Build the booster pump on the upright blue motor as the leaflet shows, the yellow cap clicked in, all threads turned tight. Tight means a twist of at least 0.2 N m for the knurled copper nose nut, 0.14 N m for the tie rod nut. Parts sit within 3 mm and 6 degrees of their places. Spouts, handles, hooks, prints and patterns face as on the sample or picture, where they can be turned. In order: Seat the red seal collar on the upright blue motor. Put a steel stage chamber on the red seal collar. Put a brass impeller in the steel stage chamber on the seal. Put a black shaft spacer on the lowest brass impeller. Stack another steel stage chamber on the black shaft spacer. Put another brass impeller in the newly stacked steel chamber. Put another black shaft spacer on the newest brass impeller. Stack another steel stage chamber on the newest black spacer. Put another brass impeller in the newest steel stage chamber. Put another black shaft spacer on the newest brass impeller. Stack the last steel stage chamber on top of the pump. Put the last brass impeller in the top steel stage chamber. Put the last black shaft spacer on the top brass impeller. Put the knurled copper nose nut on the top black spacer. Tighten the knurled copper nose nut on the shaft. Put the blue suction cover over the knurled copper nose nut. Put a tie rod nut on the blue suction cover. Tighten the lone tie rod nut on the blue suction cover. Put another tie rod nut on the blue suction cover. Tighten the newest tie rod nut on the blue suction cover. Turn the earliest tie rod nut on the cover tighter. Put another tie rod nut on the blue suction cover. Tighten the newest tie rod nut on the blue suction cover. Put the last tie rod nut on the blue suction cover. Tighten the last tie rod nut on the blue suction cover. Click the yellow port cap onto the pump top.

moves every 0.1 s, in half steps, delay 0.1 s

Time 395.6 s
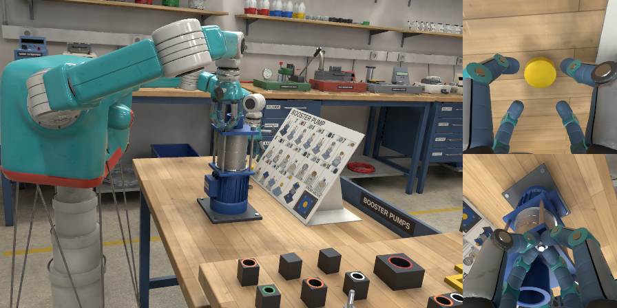C516 R500558522504600506450497586007t500492621i511500619m500512621r490500620e475507451 L526610635500600500587500451060t500537623i537500623m500464623r464500623e461540662

R495494504501536502500t500519486e494486502
R495494504501536502500
R497494503503530501500
R498496501500496500500
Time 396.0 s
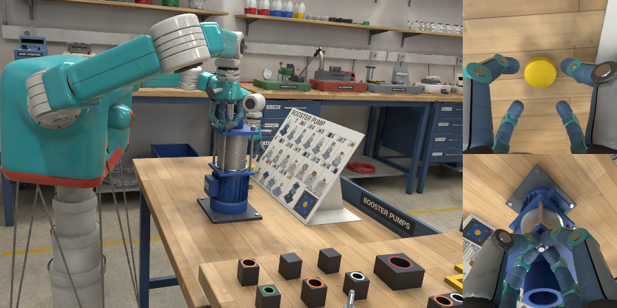C516 R499558522503600506475495597007t500493620i510500619m500513621r490500620e474505451 L526610635500600500587500451060t500537623i537500623m500464623r464500623e461540662

hold
hold
hold
hold
R498496505502516499500 L496518500
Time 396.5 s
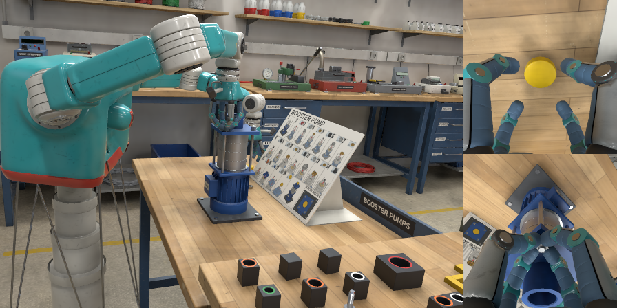C516 R499558522503600506468496595007t500493620i510500619m500513621r490500620e475506451 L526610635500600500587500451060t500537623i537500623m500464623r464500623e461540662

R497494508503532501500t500517488i476500482r527500479 L495538498t500496500i496500500m500504500r504500500
R497494508503536501500 L496538500t500489500i488500500m500512500r511500500
R497494508503534501500t500513492i482500488m499477485r521500486 L496524502t500489500i488500500r511500500
R495492504511524495500t500505497i493500496m500491496r508500496 L498510501t500489500i488500500m500512500r511500500
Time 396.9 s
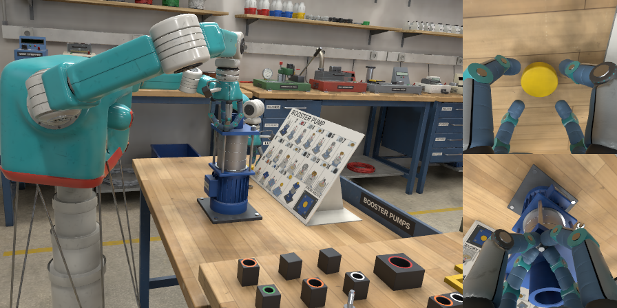C516 R499558522503600506487494599008t500492621i510500620m500513621r490500620e474505451 L526617635500600500587500451048t500531623i531500623m500469623r469500623e462544661

R496490502519510492500t500501499i501500500m500501500r499500500 L498502501i494500500m500506500r506500500
R496490500517502493500t500500498i502500500m500503500r499500499e489498472 Lt500491496i486500494m500514494r513500495
R496492502509502496500t500499499i503500500m500504500r498500499 Lt500483491i474500486m500526486r525500487
Rr498500499 Lt500477487i467500479m500534479r532500480
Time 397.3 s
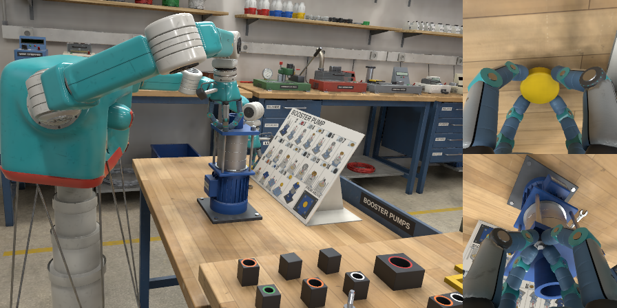C516 R499557522508599515494485599012t500489622i512500620m500514622r487500621e473505446 L526618635500600500587500451036t500525623i525500624m500475624r475500623e462544661

R498496501t500500499i501500500m500501500 Lm500532480
Rt500501498i499500500m500499500r499500500
Rt500502498 Li469500481r530500482
Rm500499500r501500500
hold
Rt500502499
